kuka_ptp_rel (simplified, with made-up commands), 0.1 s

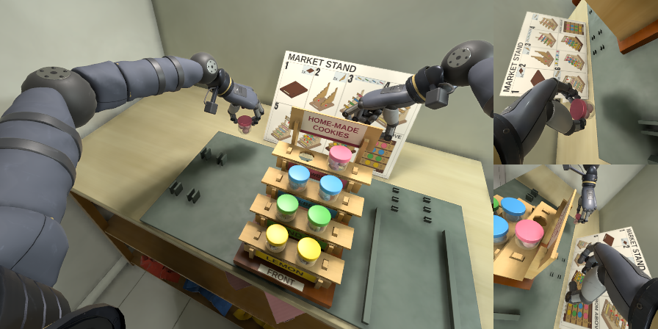R joints 90 21 -82 57 110 -68 -43, 661 -60 999, 0 0 -100, 26 97 0, 26, tips 16 19 107, 16 75 108, 6 43 74, -10 40 66, -21 39 60. L joints 93 41 -107 62 -58 43 115, 709 273 918, 28 13 -95, -41 91 0, 39, tips 15 -18 124, 24 -73 125, 6 -73 125, -10 -40 61, -21 -40 55. Torso joints 661. Base. Head 22 46. Camera 125 31 1373, 64 26 -72, 38 -93 0

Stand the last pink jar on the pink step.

R: PTP_REL {A1 0.00, A2 -0.09, A3 -0.01, A4 -0.13, A5 0.00, A6 -0.02, A7 -0.03}
R: GRIP(25.6)
L: PTP_REL {A1 1.44, A2 0.96, A3 1.05, A4 1.77, A5 0.75, A6 2.70, A7 -1.37}
L: GRIP(24.2)
L: SET_middle({middle_x 0.0, middle_y 1.8, middle_z -0.5})
L: SET_little({little_x 0.0, little_y -0.6, little_z -1.3})
